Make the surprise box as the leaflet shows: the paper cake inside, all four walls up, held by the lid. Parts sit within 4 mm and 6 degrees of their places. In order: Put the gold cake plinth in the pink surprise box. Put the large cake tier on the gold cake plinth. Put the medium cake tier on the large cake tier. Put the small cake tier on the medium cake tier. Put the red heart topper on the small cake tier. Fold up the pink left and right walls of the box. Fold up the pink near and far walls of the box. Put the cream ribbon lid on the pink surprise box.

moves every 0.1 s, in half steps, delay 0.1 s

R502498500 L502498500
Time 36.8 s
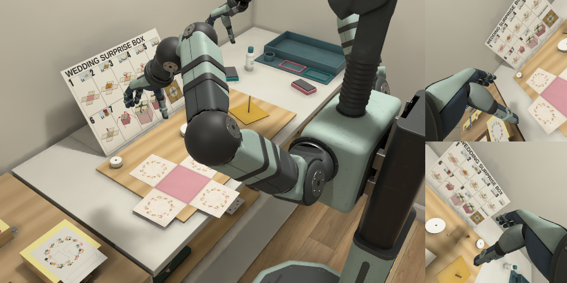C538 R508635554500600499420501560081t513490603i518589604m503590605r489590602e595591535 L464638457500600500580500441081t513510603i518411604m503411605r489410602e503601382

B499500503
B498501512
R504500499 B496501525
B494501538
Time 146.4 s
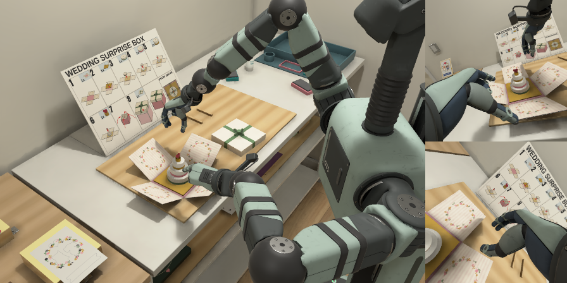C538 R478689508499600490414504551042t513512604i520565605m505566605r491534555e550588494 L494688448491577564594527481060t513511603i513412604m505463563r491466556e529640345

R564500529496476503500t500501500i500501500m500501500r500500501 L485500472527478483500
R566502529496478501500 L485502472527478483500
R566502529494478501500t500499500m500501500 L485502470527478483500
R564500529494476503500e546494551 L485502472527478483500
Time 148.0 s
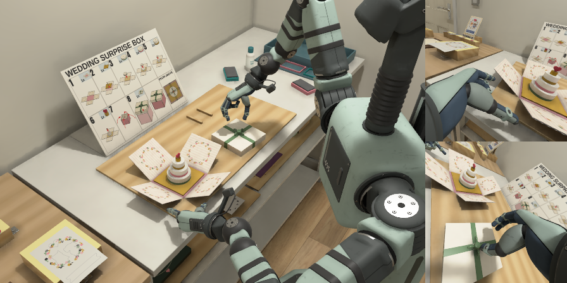C538 R524696528500598479400499496042t513512604i520566605m505567605r491534556e566589520 L485709443482547587598500520060t513511603i513412604m505463563r491466556e533668341

R511532502e469522520 L497498527
hold
L504498497
hold
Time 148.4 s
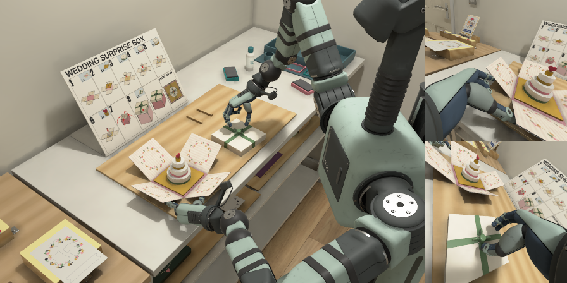C538 R525701529500598479400499496042t513512604i520566605m505567605r491534556e562592523 L484709447482547587598500521060t513511603i513412604m505463563r491466556e531668344

hold
hold
L500500498
hold
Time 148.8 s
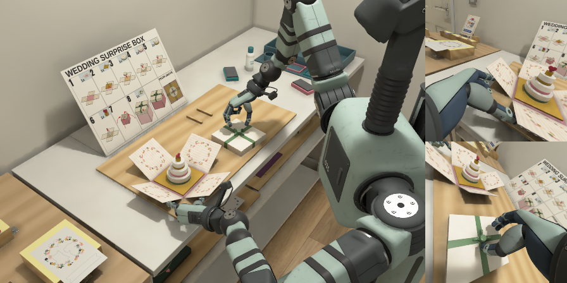C538 R525701529500598479400499496042t513512604i520566605m505567605r491534556e562592523 L484709447482547587598500520060t513511603i513412604m505463563r491466556e531668344

R502498498
hold
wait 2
R501514496502500498500t500501500m500499500e476512500
R501528492t500506499i500497500m500497499r500500499e454524504
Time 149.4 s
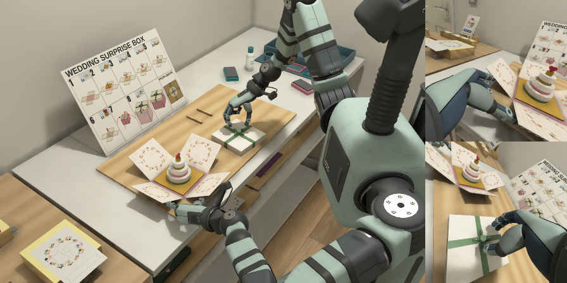C538 R525701529500598479400499496042t513512604i520566605m505567605r491534556e562592523 L484709447482547587598500520060t513511603i513412604m505463563r491466556e531668344

R501536492t500501500i500499500m500499500r501500500e446534507
R501534496t500503500i500499500m500499500r500500499e453536510
R502522498t500499500r500500501e471526507 L502498500
hold
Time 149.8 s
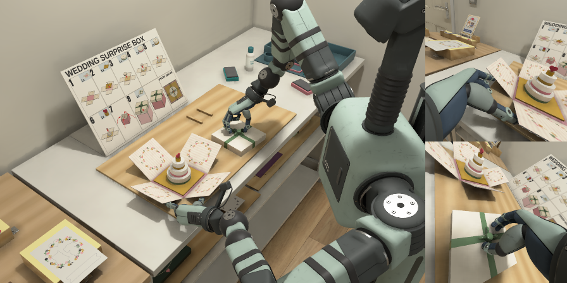C538 R525708528501598479400500496037t513515604i520565605m505564604r492534555e552599525 L484709447482547587598500521060t513511603i513412604m505463563r491466556e531668344

Rt500499500
hold
Rt500501500i500499500m500500501
Rt500504500i500496500m500497501r500500499
hold
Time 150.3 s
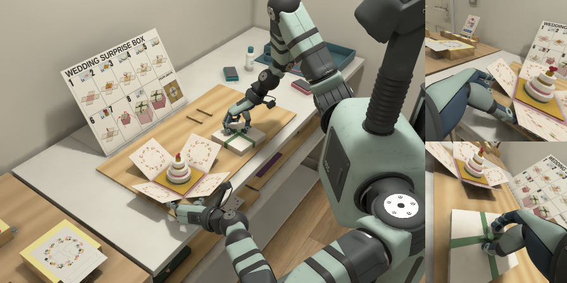C538 R525708528500598480400500496036t513515604i520564605m505564604r492534556e552599525 L484709447482547587598500521060t513511603i513412604m505463563r491466556e531668344

Rt500504500i500496500m500497501
Rt500504500i500496500m500496501
Ri500496500
Rt500503500i500496500
Rt500498500i500496500m500495500
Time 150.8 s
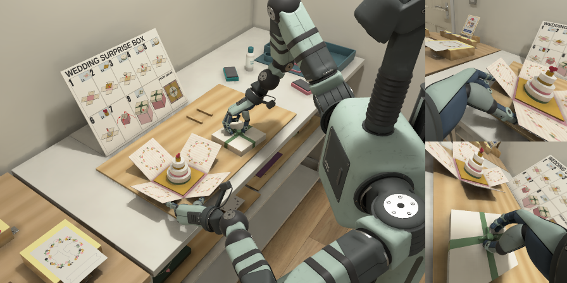C538 R525708528500598480400499496029t513519604i520558605m505562605r492534555e552599525 L484709447482547587598500521060t513511603i513412604m505463563r491466556e531668344

Ri500496500
Ri500496500
R506504501i500496500m500496500
Ri500496500m500496501
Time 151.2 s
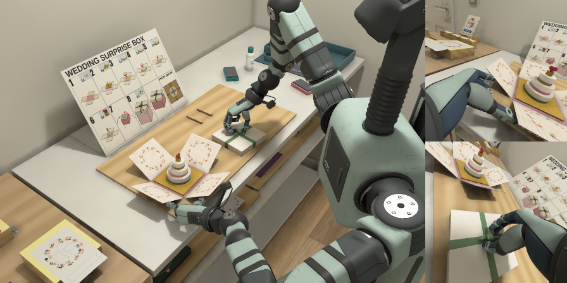C538 R525708528500598480400499496027t513517604i520553605m505559604r492534555e552599525 L484709447482547587598500521060t513511603i513412604m505463563r491466556e531668344

Ri500496500
Ri500495500m500496501
Ri500495500m500495500
R506504499i500495500
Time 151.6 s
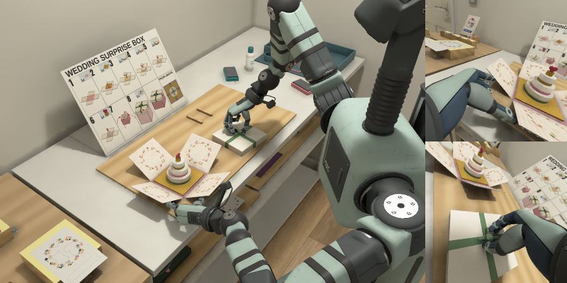C538 R525708528500598480400499496024t513517604i520548605m506557605r492534555e552599525 L484709447482547587598500521060t513511603i513412604m505463563r491466556e531668344

Ri500495500m500495500
Ri500499500
Rm500496501
Rm500497501
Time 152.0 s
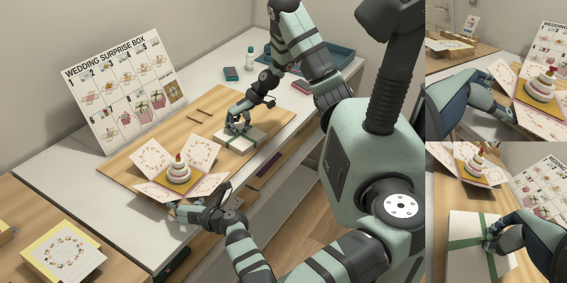C538 R525708528500598480400500496020t513516604i520546606m506550605r492534555e552599525 L484709447482547587598500521060t513511603i513412604m505463563r491466556e531668344

Ri500501500m500496501
Rm499496501
Rm499496501
Rt500504500i500498500m499500500
Rt501513498i499495498m500498498r500500499
Rt502521496i498491497m500495497r500500498
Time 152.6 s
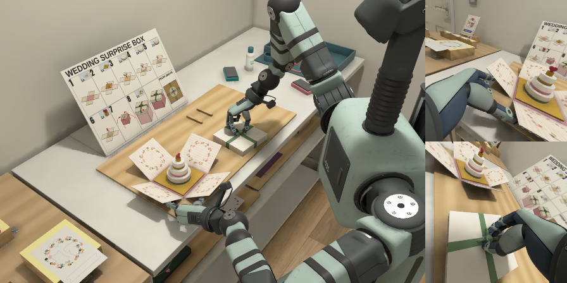C538 R525708528500598480400500496018t512516605i520546606m505547605r492534555e552599524 L484709447482547587598500521060t513511603i513412604m505463563r491466556e531668344

Rt502525493i497490495m500492496r500500497
Rt502523493i498491496m499491496
Rt502523493i498489496m499490496r500500498
Ri499490496r500500498
Rr500500498
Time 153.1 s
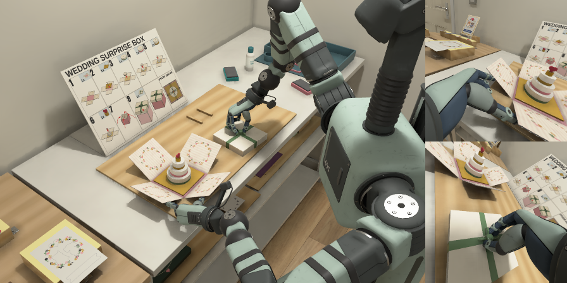C538 R525708528501598480400500496014t513519604i521544605m506546604r492534551e552599524 L484709447482547587598500521060t513511603i513412604m505463563r491466556e531668344

R502500500
R504482499t501524493r500500498
R504456499
R504428497t501521495i497493497m498492497r500501498e510458439
R504410497t501518496i497494498m498493497e502456418
